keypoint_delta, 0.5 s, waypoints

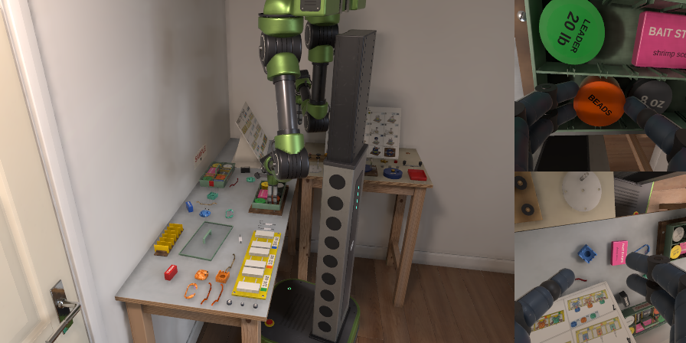R 220 642 2008, -7 94 -34, -18 -35 -92, 48, tips 0 -33 145, 12 32 146, -12 32 147. L 69 847 1539, 2 99 12, 19 -12 97, 42, tips 0 30 146, 12 -28 146, -12 -29 146. Base. Camera 893, 0 42 91, 100 1 0

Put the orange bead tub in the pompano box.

R500500500501502505499499497t500500500i500500500m500500500 L500502499499499497500499506t500501500i500499500m500499500 B500500500
